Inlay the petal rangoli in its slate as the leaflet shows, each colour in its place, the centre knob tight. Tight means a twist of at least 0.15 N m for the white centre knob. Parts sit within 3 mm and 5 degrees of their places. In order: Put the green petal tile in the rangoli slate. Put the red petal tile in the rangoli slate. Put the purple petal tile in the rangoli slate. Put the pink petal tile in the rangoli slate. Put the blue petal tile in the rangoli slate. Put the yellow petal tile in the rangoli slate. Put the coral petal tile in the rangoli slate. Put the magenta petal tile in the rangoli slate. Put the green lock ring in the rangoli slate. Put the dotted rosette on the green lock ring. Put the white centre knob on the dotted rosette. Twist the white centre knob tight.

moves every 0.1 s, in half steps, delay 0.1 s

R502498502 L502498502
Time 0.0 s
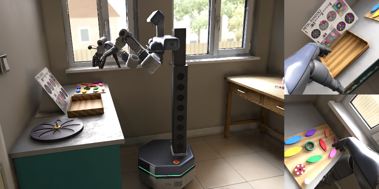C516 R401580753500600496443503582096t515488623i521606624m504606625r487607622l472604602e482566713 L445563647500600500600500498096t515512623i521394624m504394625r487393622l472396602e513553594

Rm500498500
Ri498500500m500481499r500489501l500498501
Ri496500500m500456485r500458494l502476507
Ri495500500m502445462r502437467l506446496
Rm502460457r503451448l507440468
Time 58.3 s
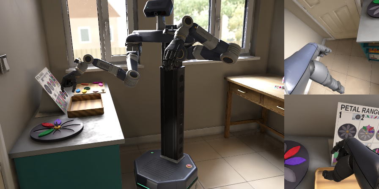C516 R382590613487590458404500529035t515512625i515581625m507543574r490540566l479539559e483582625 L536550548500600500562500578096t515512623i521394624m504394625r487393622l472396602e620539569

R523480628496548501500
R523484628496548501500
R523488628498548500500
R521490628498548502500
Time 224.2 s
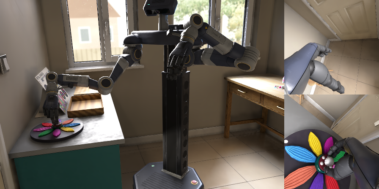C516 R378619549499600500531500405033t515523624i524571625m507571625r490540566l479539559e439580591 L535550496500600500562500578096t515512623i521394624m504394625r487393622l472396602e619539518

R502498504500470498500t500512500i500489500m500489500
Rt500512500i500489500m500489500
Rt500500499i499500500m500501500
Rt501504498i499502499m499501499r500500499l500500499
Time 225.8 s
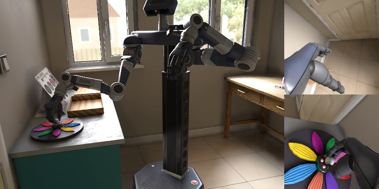C516 R378619549500600500437500422017t514531624i524563625m505563624r490541557l478541552e463592585 L535550496500600500562500578096t515512623i521394624m504394625r487393622l472396602e619539518

R500498502500582502500
R498498502500572502500e538494485
R498498500500564500500i498486495r499501499
R498498502500558500500
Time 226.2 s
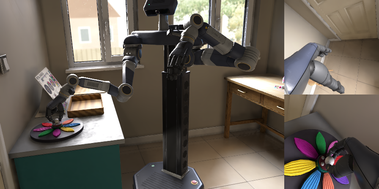C516 R379619549500600500405500467017t513531624i524563625m506563625r490542556l478541551e472592583 L536550496500600500562500578096t515512623i521394624m504394625r487393622l472396602e619539518

R498498502502558500500
R498498502502558500500
R498496502500558500500
R499496504500558500500t508529488
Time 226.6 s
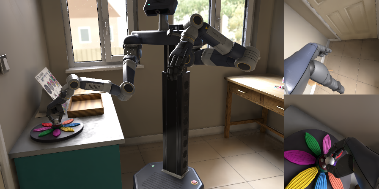C516 R379619549500600500400500510017t511531624i525562625m506564625r489543556l478541551e473589580 L536550496500600500562500578096t515512623i521394624m504394625r487393622l472396602e619539518

R499498504500558500500
R499498504500558500500
R499496504500560500500t511529488
R499498504500560500500
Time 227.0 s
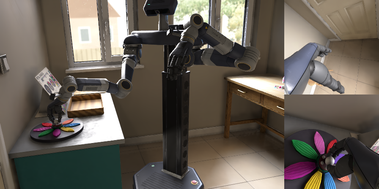C516 R378619549500600500414500551016t510531623i525562625m506564625r489543556l478541551e468582576 L535550496500600500562500578096t515512623i521394624m504394625r487393622l472396602e619539518

R499496506500552500500
R501496506500530500500t514529488i496488495
hold
hold
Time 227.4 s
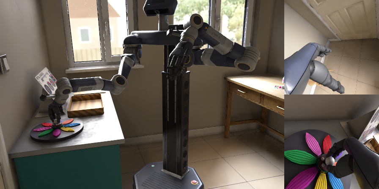C516 R378619549500600501428499569016t509531623i524561624m506564625r489543556l478541551e463578574 L535550496500600500562500578096t515512623i521394624m504394625r487393622l472396602e619539518

R501498504500500500500t516530488
hold
hold
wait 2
R501498504500500500500t516530487m500485493
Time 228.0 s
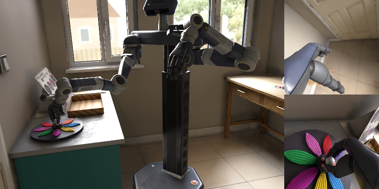C516 R378619549500600501428499569017t511531624i524561624m506564625r489543556l478541551e463577575 L535550496500600500562500578096t515512623i521394624m504394625r487393622l472396602e619539518

hold
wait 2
R501498506498504498500t510519494i498492498m499491497
R501498508t501503500i500499500m500498500
R501498508498504498500t500499500i500501500m500501500
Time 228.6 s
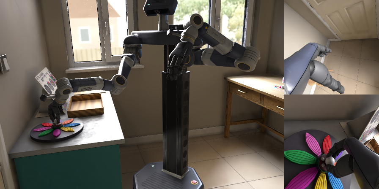C516 R378619549500600501428499569018t513530624i524562625m506564625r489543556l478541551e463577575 L535550496500600500562500578096t515512623i521394624m504394625r487393622l472396602e619539518

Rt500499500i500502500m500503500
Rt500498499i500503500m500504500
Rt500494499i500506500m500507500r500499501l500499501
Rt501494500i500506500m500504500r501497503
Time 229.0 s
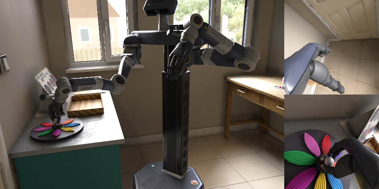C516 R378619549500600500429500570025t512526624i524565625m506568625r489543556l478541551e462577575 L535550496500600500562500578096t515512623i521394624m504394625r487393622l472396602e619539518

Rt502496500r500498506l501498505
Rt502500500r500499505l501499504
R500502502
Rr500500502l500501503
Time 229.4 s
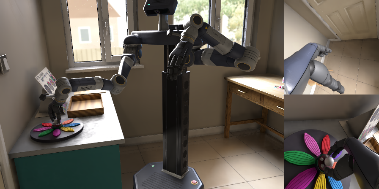C516 R378619549500600500429500570033t514522624i524570625m506571625r490540562l478539555e462577575 L535550496500600500562500578096t515512623i521394624m504394625r487393622l472396602e619539518

Rr500500502
Rr500500502l500500502
Rr500500502l500500501
R500492502t501491500i499510500m500509500r500500502
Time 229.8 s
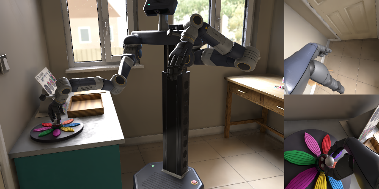C516 R378619549500600500429500570033t514523624i524570625m506571625r490540564l478540558e462577575 L535550496500600500562500578096t515512623i521394624m504394625r487393622l472396602e619539518

R500482502t501482500i499518500m500518500l501500501
R503460506498500500500i500517500
R505438509496498502500t500490500i500509500
R514428514491494509500m500503500l500499501
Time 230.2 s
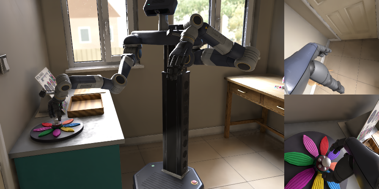C516 R379611550500600499429500570068t515506624i524589625m507588625r490540566l479540559e464576573 L535550496500600500562500578096t515512623i521394624m504394625r487393622l472396602e619539518

R527432525482488516500
R536438532475486521500
R541448539471484524500e575548521
R544458545467482526500
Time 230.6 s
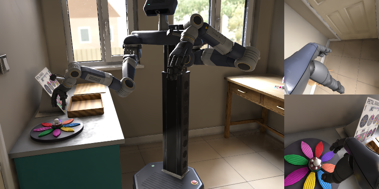C516 R386597555486597481422501562070t515504624i524589625m507589625r490540566l478539560e478585576 L536550496500600500562500578096t515512623i521394624m504394625r487393622l472396602e619539518

R544466547465482527500
R542474545465482523500
R535482538470486518500
R523488525479490513500
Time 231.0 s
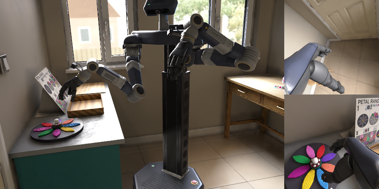C516 R394591563474585455414500551070t515504624i524589625m507589625r490540566l478539560e490597587 L536550496500600500562500578096t515512623i521394624m504394625r487393622l472396602e619539518

R512494515489494505500
hold
R501500504500500500500
hold
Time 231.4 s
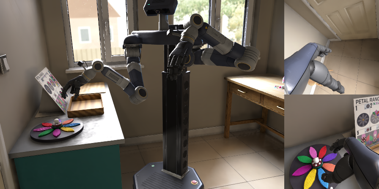C516 R396590564473582450413500549070t515504624i524589625m507589625r490540566l478539560e492600590 L535550496500600500562500578096t515512623i521394624m504394625r487393622l472396602e619539518

hold
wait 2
R497500504
hold
hold
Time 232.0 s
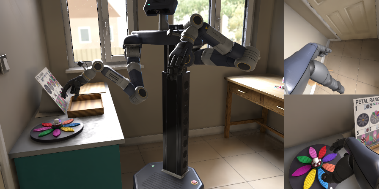C516 R396590564472582450413500549070t515504624i524589625m507589625r490540566l478539560e491600590 L535550496500600500562500578096t515512623i521394624m504394625r487393622l472396602e619539518

hold
hold
hold
hold
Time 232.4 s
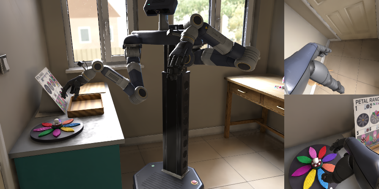C516 R396590564472582450413500549070t515504624i524589625m507589625r490540566l478539560e491600590 L535550496500600500562500578096t515512623i521394624m504394625r487393622l472396602e619539518

hold
hold
hold
hold
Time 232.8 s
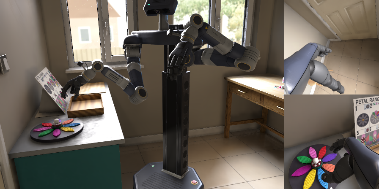C516 R396590564472582450413500549070t515504624i524589625m507589625r490540566l478539560e491600590 L535550496500600500562500578096t515512623i521394624m504394625r487393622l472396602e619539518

done
